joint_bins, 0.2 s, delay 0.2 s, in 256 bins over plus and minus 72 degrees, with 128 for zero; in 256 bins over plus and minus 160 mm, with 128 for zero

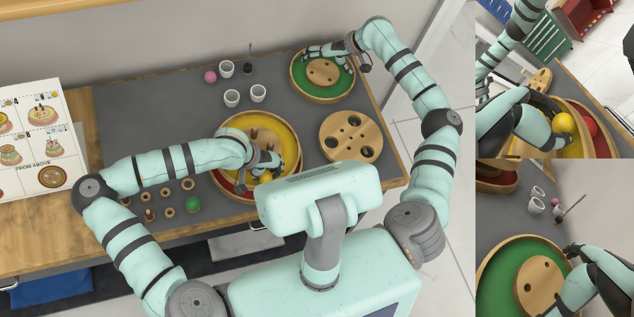R joints 70 64 -40 63 122 -81 -20, 661 -352 54, -1 -2 -100, 65 76 -2, 81, tips 12 -31 90, 18 110 90, 3 109 92. L joints 97 46 -70 120 105 -64 22, 398 -49 98, 0 0 -100, 1 100 0, 29, tips 14 -18 104, 20 -60 105, 5 -59 105. Torso joints 136. Base. Camera -42 256 1226, 40 -20 -89, -36 -93 5

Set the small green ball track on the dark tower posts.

126 127 128 128 126 131 127 255 128 129 129 128 127 129 128 128 128 128 128 128 128 128 128 128 45 128 128 128 128 128 128 128 128 128 128 128 128 128
